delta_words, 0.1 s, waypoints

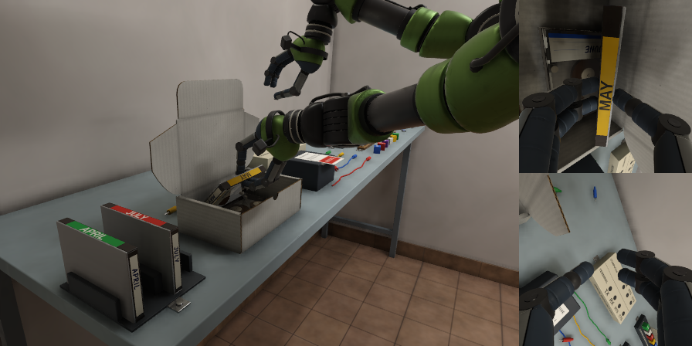R 40 53 869, -61 69 39, -39 -68 62, 24, tips 0 -21 146, 12 20 147, -12 20 147. L -25 214 661, -54 77 35, -64 -64 42, 11, tips 0 15 145, 12 -13 146, -12 -13 147. Camera 315, 0 30 95, 100 -1 0

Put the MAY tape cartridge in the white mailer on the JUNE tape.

R near 1 tipaway 0 open 1t500500499i500501500m500501500 L left 2 down 3 away 1 tipnear 2 tipright 3 open 2t500501499i500499499m500499499
